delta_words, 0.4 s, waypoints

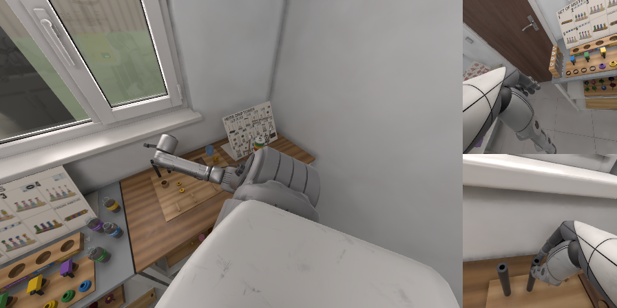R -384 625 623, -40 91 -2, -6 0 100, 2, tips 17 38 134, 18 66 135, 7 48 74, -11 43 65. L -570 402 -388, 0 100 0, 91 0 -41, 104, tips 9 10 133, 25 -112 135, 6 -113 135, -11 -113 131. Base. Head -66 44. Camera 774, 0 70 72, 100 0 0

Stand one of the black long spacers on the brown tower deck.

R right 4 up 33 close 2t502517494i502483494m500500495r500502496 L right 0 tipaway 0 B500501500 E503500
